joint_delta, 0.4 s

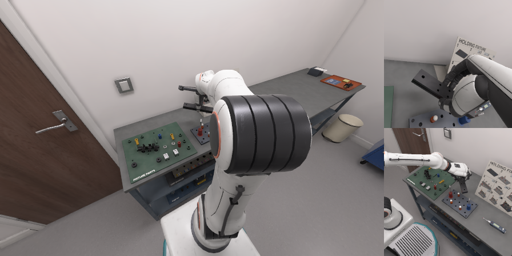R joints 26 -3 114 -17 29 13, 593 -245 178, 14 0 -99, 79 -60 12, 34, tips 21 39 176, 33 95 178, 9 95 178, -15 60 80, -31 59 73. Torso joints 438. Base. Head -28 45. Camera 13 117 658, 63 -34 -70, -47 -88 0

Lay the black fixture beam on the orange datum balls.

R582478506779539058485t503531490i498485496m499485494r500500500l501500501 B500500500 E500500
